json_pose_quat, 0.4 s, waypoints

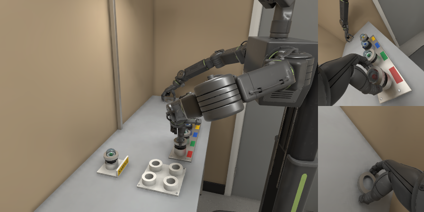R 507 -584 13, 0 0 -100, 99 13 0, 67, tips 12 0 104, 20 79 105, 5 79 105, -8 33 55, -18 33 50. L 395 75 72, 0 2 -100, 0 100 2, 51, tips 14 -7 105, 20 -71 105, 5 -70 105, -9 -34 53, -18 -33 48. Base. Camera 377 892 547, 13 -92 -37, -99 -14 1
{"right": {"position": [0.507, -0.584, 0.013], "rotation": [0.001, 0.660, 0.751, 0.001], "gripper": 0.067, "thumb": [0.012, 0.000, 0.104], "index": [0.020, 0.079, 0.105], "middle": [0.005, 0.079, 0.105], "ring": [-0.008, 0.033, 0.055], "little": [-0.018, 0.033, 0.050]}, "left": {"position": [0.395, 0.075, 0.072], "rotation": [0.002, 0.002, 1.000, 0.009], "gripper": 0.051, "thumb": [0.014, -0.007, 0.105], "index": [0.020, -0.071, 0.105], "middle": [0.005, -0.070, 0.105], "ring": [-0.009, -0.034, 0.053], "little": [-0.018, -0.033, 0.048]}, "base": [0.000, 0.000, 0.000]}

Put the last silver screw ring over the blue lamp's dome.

{"right": {"position": [0.507, -0.583, 0.013], "rotation": [-0.001, 0.655, 0.756, -0.001], "thumb": [0.013, -0.001, 0.104], "index": [0.020, 0.078, 0.105], "middle": [0.005, 0.078, 0.105], "ring": [-0.008, 0.034, 0.055], "little": [-0.018, 0.033, 0.049]}, "left": {"position": [0.393, 0.076, 0.067], "rotation": [-0.001, 0.458, 0.889, 0.001], "gripper": 0.037, "thumb": [0.012, -0.024, 0.103], "index": [0.020, -0.064, 0.105], "middle": [0.005, -0.064, 0.104], "ring": [-0.009, -0.034, 0.051], "little": [-0.018, -0.033, 0.045]}}
